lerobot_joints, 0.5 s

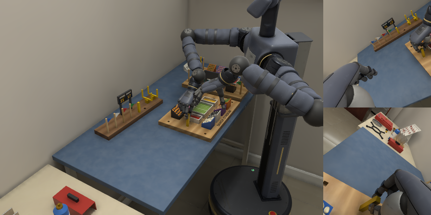R joints 90 21 -114 116 34 -46 74, 436 64 92, 6 9 -99, 65 75 10, 1, tips 16 35 124, 17 56 126, 6 45 63, -10 43 56, -22 42 51. L joints 111 95 -84 130 102 -75 8, 380 330 323, 0 0 -100, -87 50 0, 96, tips 15 9 124, 21 -103 125, 4 -103 125, -12 -104 122, -27 -99 105. Torso joints 750. Base. Camera 622 1395 976, -3 -85 -53, -100 6 -3
{"right_j1.pos": 89.9, "right_j2.pos": 21.3, "right_j3.pos": -114.1, "right_j4.pos": 116.3, "right_j5.pos": 34.2, "right_j6.pos": -45.7, "right_j7.pos": 73.7, "right_grip.pos": 1, "right_thumb_x.pos": 15.9, "right_thumb_y.pos": 34.6, "right_thumb_z.pos": 124.2, "right_index_x.pos": 17.1, "right_index_y.pos": 56.2, "right_index_z.pos": 125.6, "right_middle_x.pos": 6.4, "right_middle_y.pos": 45.4, "right_middle_z.pos": 62.8, "right_ring_x.pos": -9.9, "right_ring_y.pos": 43.0, "right_ring_z.pos": 56.1, "right_little_x.pos": -21.9, "right_little_y.pos": 41.5, "right_little_z.pos": 50.8, "left_j1.pos": 111.3, "left_j2.pos": 95.4, "left_j3.pos": -84.3, "left_j4.pos": 130.2, "left_j5.pos": 101.5, "left_j6.pos": -74.8, "left_j7.pos": 7.7, "left_grip.pos": 100, "left_thumb_x.pos": 14.6, "left_thumb_y.pos": 9.5, "left_thumb_z.pos": 123.8, "left_index_x.pos": 20.9, "left_index_y.pos": -103.2, "left_index_z.pos": 125.1, "left_middle_x.pos": 4.2, "left_middle_y.pos": -103.2, "left_middle_z.pos": 125.2, "left_ring_x.pos": -12.2, "left_ring_y.pos": -103.8, "left_ring_z.pos": 121.5, "left_little_x.pos": -27.4, "left_little_y.pos": -99.0, "left_little_z.pos": 105.1, "t1.pos": 750.3, "forward.pos": 0.0, "left.pos": 0.0, "turn_left.pos": 0.0}

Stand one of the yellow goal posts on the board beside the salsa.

{"right_j1.pos": 88.3, "right_j2.pos": 21.2, "right_j3.pos": -114.4, "right_j4.pos": 115.4, "right_j5.pos": 32.7, "right_j6.pos": -45.5, "right_j7.pos": 73.8, "right_grip.pos": 0, "right_thumb_x.pos": 18.9, "right_thumb_y.pos": 48.6, "right_thumb_z.pos": 119.2, "right_index_x.pos": 18.7, "right_index_y.pos": 41.5, "right_index_z.pos": 119.9, "right_middle_x.pos": 6.4, "right_middle_y.pos": 44.6, "right_middle_z.pos": 63.4, "right_ring_x.pos": -10.0, "right_ring_y.pos": 42.9, "right_ring_z.pos": 56.0, "right_little_x.pos": -21.6, "right_little_y.pos": 41.5, "right_little_z.pos": 50.7, "left_j1.pos": 111.3, "left_j2.pos": 95.4, "left_j3.pos": -84.3, "left_j4.pos": 130.2, "left_j5.pos": 101.5, "left_j6.pos": -74.8, "left_j7.pos": 7.7, "left_grip.pos": 100, "left_thumb_x.pos": 14.6, "left_thumb_y.pos": 9.6, "left_thumb_z.pos": 124.2, "left_index_x.pos": 20.9, "left_index_y.pos": -103.1, "left_index_z.pos": 125.3, "left_middle_x.pos": 4.2, "left_middle_y.pos": -103.4, "left_middle_z.pos": 125.2, "left_ring_x.pos": -12.2, "left_ring_y.pos": -103.3, "left_ring_z.pos": 121.5, "left_little_x.pos": -27.5, "left_little_y.pos": -101.9, "left_little_z.pos": 103.5, "t1.pos": 750.3, "forward.pos": 0.0, "left.pos": 0.0, "turn_left.pos": 0.0}
